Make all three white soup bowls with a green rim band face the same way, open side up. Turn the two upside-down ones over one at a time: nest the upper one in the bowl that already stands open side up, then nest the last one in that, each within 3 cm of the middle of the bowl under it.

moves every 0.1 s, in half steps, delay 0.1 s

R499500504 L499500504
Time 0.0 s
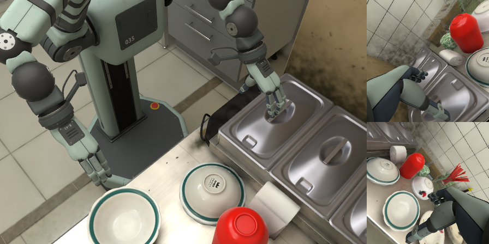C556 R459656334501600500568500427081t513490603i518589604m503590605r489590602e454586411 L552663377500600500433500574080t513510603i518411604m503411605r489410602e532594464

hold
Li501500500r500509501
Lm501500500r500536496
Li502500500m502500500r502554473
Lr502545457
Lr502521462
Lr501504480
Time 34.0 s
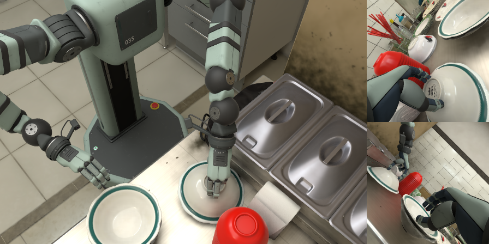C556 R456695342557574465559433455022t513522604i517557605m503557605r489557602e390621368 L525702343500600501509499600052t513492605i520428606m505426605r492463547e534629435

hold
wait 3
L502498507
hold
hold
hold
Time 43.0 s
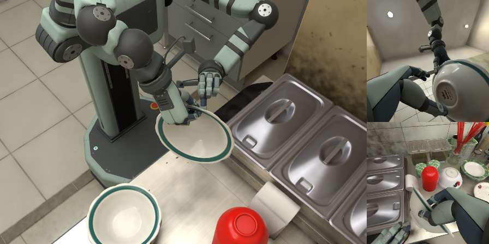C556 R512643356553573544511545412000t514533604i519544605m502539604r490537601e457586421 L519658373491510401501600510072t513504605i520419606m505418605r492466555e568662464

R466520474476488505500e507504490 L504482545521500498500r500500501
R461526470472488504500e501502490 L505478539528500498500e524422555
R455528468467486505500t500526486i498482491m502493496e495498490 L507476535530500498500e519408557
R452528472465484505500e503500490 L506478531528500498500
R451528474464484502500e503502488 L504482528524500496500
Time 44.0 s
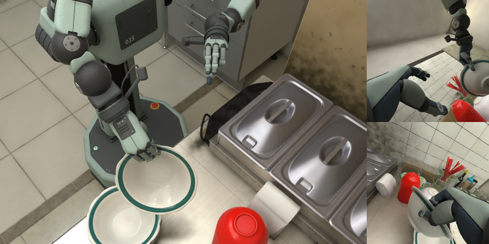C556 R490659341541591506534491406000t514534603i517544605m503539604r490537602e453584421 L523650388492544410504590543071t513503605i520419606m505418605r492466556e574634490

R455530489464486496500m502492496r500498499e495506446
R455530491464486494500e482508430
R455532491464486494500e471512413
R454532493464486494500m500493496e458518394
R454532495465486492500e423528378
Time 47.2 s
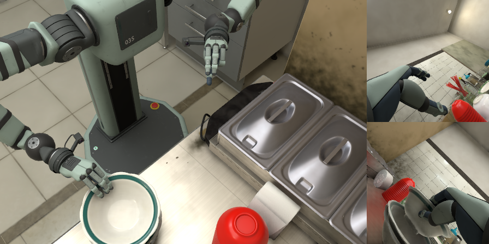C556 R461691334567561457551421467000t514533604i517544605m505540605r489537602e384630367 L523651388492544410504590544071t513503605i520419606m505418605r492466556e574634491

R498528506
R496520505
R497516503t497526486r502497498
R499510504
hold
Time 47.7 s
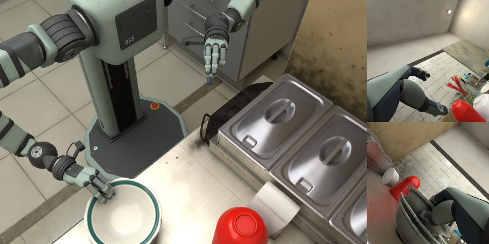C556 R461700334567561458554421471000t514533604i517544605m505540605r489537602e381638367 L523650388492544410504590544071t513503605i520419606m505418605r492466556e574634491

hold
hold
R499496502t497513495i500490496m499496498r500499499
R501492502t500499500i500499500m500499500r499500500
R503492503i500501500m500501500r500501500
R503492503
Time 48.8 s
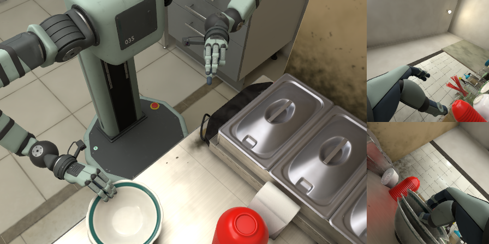C556 R462698334567561458554421471004t514528604i517547605m505543605r491540602e382637367 L523650388492544410504590544071t513503605i520419606m505418605r492466556e574634491

R488500521t499486500i501510500m499510500r499516501
R485500525t499488500m499509500
R482500528t500489500m499505499r499506500
R480492526503500503500i500502500
R477476521505500505500t500503500e510460507
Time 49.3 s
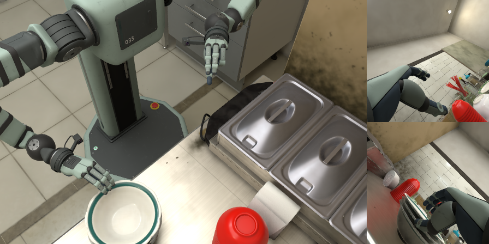C556 R459698339567561458554421471032t512514604i518559605m504558605r490559603e382636367 L523650388492544410504590544071t513503605i520419606m505418605r492466556e574634491

R476456512505502505500t500507501e517432513
R474440503506504508500t500508501e531410521
R476436495507504510500e533398537
R477436491509504511500e532402547
R480442490508504509500e538418542
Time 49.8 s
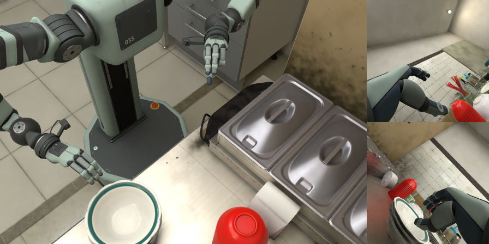C556 R452685341562568460558427465031t512517605i518561605m504561605r489561602e388615373 L523651388492544410504590544071t513503605i520419606m505418605r492466556e574634491

R486454492505504505500
R493476496503502503500
hold
hold
hold
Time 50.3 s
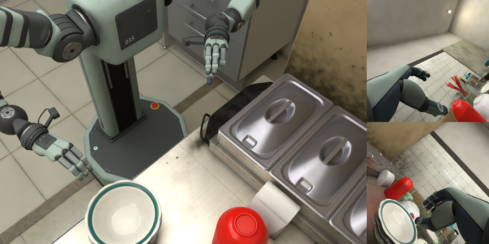C556 R449676339557573462561432460030t512518605i518561605m504561605r489561603e395601381 L523651388492544410504590544071t513503605i520419606m505418605r492466556e574634491

hold
hold
R499502502
R499504502
hold
hold
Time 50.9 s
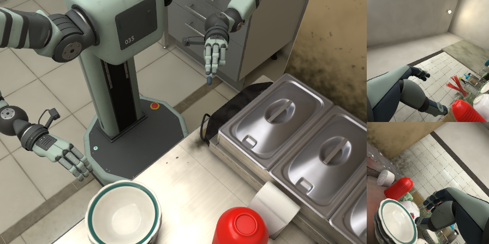C556 R449676339557573462561431460030t512518605i518561605m504561605r489561603e395602380 L523650388492544410504590544071t513503605i520419606m505418605r492466556e574634491

hold
hold
hold
hold
hold
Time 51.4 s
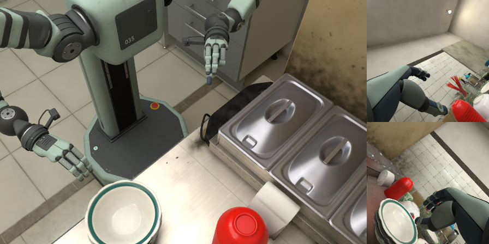C556 R449676339557573462561431460030t512518605i518561605m504561605r489561602e395602380 L523650388492544410504590544071t513503605i520419606m505418605r492466556e574634491

hold
hold
hold
hold
hold
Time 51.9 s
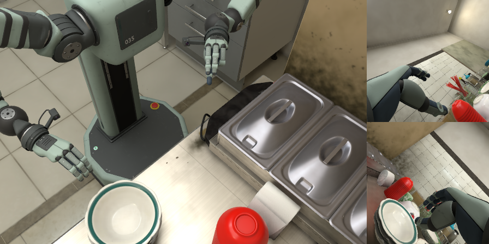C556 R449676339557573462561431460030t512518605i518561605m504561605r489561602e395602380 L523650388492544410504590544071t513503605i520419606m505418605r492466556e574634491

done
